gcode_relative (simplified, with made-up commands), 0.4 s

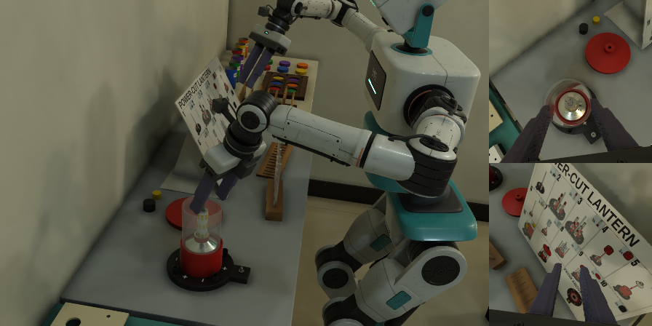R 471 -221 241, 43 32 -85, 60 -80 0, 30. L 529 373 195, 31 -26 -91, -64 -77 0, 66. Base. Camera 475 1348 819, -1 -88 -48, -100 -3 7

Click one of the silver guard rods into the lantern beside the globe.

T2 G91 G1 X-44.1 Y-44.8 Z19.9 A5.8 B7.6 C13.3 S22.4
